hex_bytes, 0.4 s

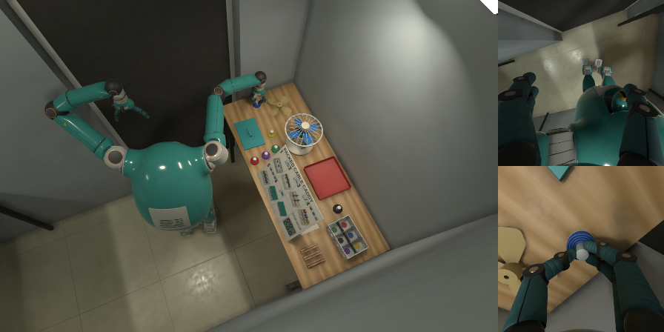R 72 1637 1161, -4 100 2, -92 -4 38, 9, tips 0 -14 145, 12 11 146, -12 13 146. L -570 1333 847, 0 100 -1, 100 0 5, 126, tips 0 75 145, 12 -74 147, -12 -74 147. Base. Camera 1681, 1 92 40, 100 -1 0

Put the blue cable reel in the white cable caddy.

8347AE5DA800800800FFF8007ED80E80081180A80080D806800800800800800800000800800800800800800800800800800800800
